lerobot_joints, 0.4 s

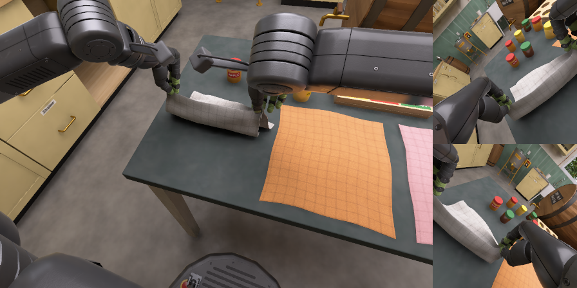R joints 106 11 -89 106 -119 89 -92, 470 70 91, 0 0 -100, 99 14 0, 0, tips 15 43 122, 22 54 127, 4 55 125, -13 47 122, -27 49 109. L joints 86 72 -65 126 67 -77 47, 467 275 92, 0 0 -100, -99 13 0, 0, tips 13 -42 122, 22 -49 125, 3 -52 125, -12 -47 122, -27 -49 109. Torso joints 188. Base. Head 20 48. Camera 143 29 438, 50 23 -83, 34 -94 -5
{"right_j1.pos": 106.4, "right_j2.pos": 10.6, "right_j3.pos": -89.0, "right_j4.pos": 106.3, "right_j5.pos": -119.3, "right_j6.pos": 88.8, "right_j7.pos": -91.8, "right_grip.pos": 0, "right_thumb_x.pos": 14.8, "right_thumb_y.pos": 43.3, "right_thumb_z.pos": 122.1, "right_index_x.pos": 21.6, "right_index_y.pos": 54.3, "right_index_z.pos": 126.8, "right_middle_x.pos": 4.4, "right_middle_y.pos": 55.2, "right_middle_z.pos": 125.3, "right_ring_x.pos": -12.7, "right_ring_y.pos": 46.7, "right_ring_z.pos": 121.9, "right_little_x.pos": -27.4, "right_little_y.pos": 48.7, "right_little_z.pos": 109.2, "left_j1.pos": 85.6, "left_j2.pos": 71.5, "left_j3.pos": -64.6, "left_j4.pos": 126.1, "left_j5.pos": 67.1, "left_j6.pos": -77.1, "left_j7.pos": 46.8, "left_grip.pos": 0, "left_thumb_x.pos": 13.0, "left_thumb_y.pos": -41.7, "left_thumb_z.pos": 122.4, "left_index_x.pos": 21.8, "left_index_y.pos": -49.5, "left_index_z.pos": 125.4, "left_middle_x.pos": 3.3, "left_middle_y.pos": -52.0, "left_middle_z.pos": 124.9, "left_ring_x.pos": -12.3, "left_ring_y.pos": -47.0, "left_ring_z.pos": 121.8, "left_little_x.pos": -27.1, "left_little_y.pos": -49.0, "left_little_z.pos": 109.2, "t1.pos": 187.9, "forward.pos": 0.0, "left.pos": 0.0, "turn_left.pos": 0.0, "pan.pos": 19.9, "tilt.pos": 48.0}

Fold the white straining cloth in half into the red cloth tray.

{"right_j1.pos": 104.2, "right_j2.pos": 10.1, "right_j3.pos": -91.4, "right_j4.pos": 111.9, "right_j5.pos": -122.2, "right_j6.pos": 90.3, "right_j7.pos": -85.5, "right_grip.pos": 0, "right_thumb_x.pos": 19.1, "right_thumb_y.pos": 67.2, "right_thumb_z.pos": 109.9, "right_index_x.pos": 18.8, "right_index_y.pos": 30.9, "right_index_z.pos": 116.5, "right_middle_x.pos": 4.9, "right_middle_y.pos": 46.0, "right_middle_z.pos": 121.0, "right_ring_x.pos": -12.7, "right_ring_y.pos": 46.6, "right_ring_z.pos": 121.9, "right_little_x.pos": -27.3, "right_little_y.pos": 48.6, "right_little_z.pos": 109.2, "left_j1.pos": 81.3, "left_j2.pos": 76.2, "left_j3.pos": -66.0, "left_j4.pos": 132.4, "left_j5.pos": 63.5, "left_j6.pos": -73.4, "left_j7.pos": 50.3, "left_grip.pos": 0, "left_thumb_x.pos": 19.0, "left_thumb_y.pos": -67.7, "left_thumb_z.pos": 110.2, "left_index_x.pos": 18.5, "left_index_y.pos": -30.6, "left_index_z.pos": 117.2, "left_middle_x.pos": 4.4, "left_middle_y.pos": -44.6, "left_middle_z.pos": 121.3, "left_ring_x.pos": -12.4, "left_ring_y.pos": -46.9, "left_ring_z.pos": 121.8, "left_little_x.pos": -27.0, "left_little_y.pos": -49.0, "left_little_z.pos": 109.2, "t1.pos": 187.9, "forward.pos": 0.0, "left.pos": 0.0, "turn_left.pos": 0.0, "pan.pos": 19.8, "tilt.pos": 48.0}
